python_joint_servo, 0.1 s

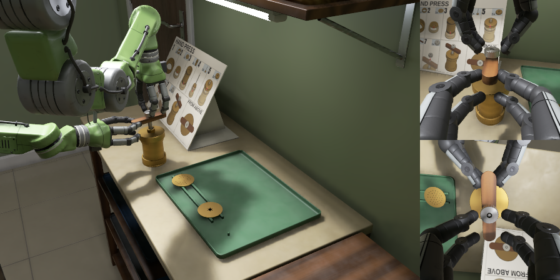R joints -28 9 46 56 123 144 76, 508 32 176, 0 0 -100, 25 97 0, 31, tips 18 -23 146, 18 24 146, -18 23 147, -18 -23 146. L joints -41 -26 -9 114 85 34 -6, 438 49 131, 96 -19 -20, -20 -98 0, 16, tips 19 15 147, 18 -16 147, -18 -14 147, -18 14 147. Torso joints 759. Base. Camera -255 -856 683, 66 58 -47, 65 -76 -3
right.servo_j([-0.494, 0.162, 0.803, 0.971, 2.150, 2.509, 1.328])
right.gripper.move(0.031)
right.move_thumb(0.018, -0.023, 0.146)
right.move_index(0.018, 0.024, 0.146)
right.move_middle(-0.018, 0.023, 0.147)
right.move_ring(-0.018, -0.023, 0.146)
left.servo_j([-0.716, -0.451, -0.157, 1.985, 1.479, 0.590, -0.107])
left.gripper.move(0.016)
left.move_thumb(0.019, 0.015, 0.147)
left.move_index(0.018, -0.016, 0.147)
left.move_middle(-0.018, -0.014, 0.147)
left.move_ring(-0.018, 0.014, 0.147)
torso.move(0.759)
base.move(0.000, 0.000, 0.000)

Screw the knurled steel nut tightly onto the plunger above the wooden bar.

right.servo_j([-0.504, 0.162, 0.836, 0.921, 2.175, 2.477, 1.075])
right.move_index(0.018, 0.024, 0.147)
right.move_middle(-0.018, 0.024, 0.147)
right.move_ring(-0.018, -0.024, 0.146)
left.servo_j([-0.719, -0.452, -0.157, 1.986, 1.474, 0.596, -0.103])
left.gripper.move(0.000)
left.move_thumb(0.019, -0.008, 0.136)
left.move_index(0.018, 0.020, 0.126)
